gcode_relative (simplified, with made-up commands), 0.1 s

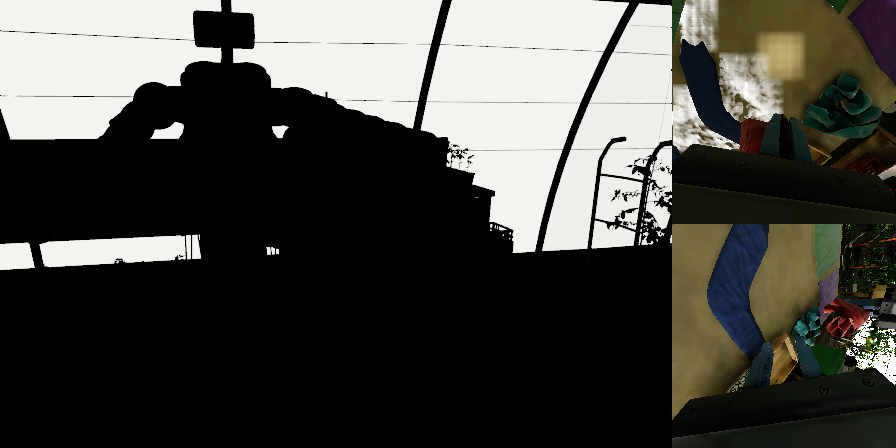R 684 -114 1012, 32 67 -67, 4 70 72, 32. L 778 153 1010, 4 -2 -100, 92 39 3, 12. Base. Camera 1862 -8 1282, -95 22 -23, 22 98 1

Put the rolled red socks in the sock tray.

T1 G91 G1 X3.5 Y-10.2 Z-0.5 A-2.2 B-1.1 C2.6 S35.0
T2 G91 G1 X6.5 Y-5.1 Z0.0 A-0.5 B1.1 C2.2 S9.2
